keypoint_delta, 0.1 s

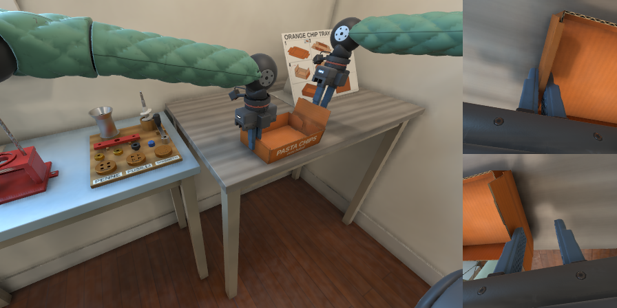R 293 290 657, -17 98 -11, 84 20 50, 38. L 68 355 524, 0 100 0, 86 0 52, 6. Base. Camera 382, 0 60 80, 100 0 0

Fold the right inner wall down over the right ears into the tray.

R468498481511507507520499512 L500501500495501496506501502 B500500500
